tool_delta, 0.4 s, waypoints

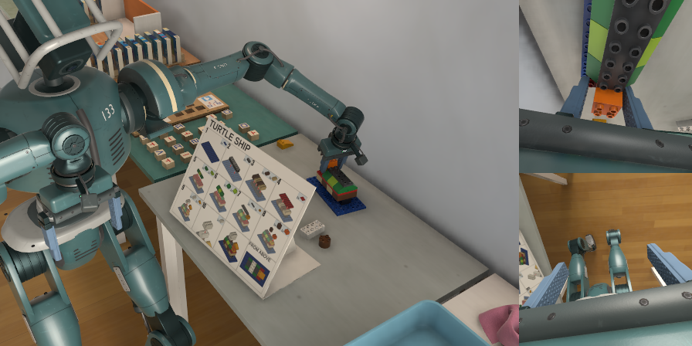R -299 683 785, 0 100 0, -73 0 -69, 110. L 224 963 1432, -13 93 33, -93 0 -38, 44. Base. Camera 1795, 1 57 82, 100 -1 0

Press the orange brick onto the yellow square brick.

R500500500 L489500480499545500500 B500500500
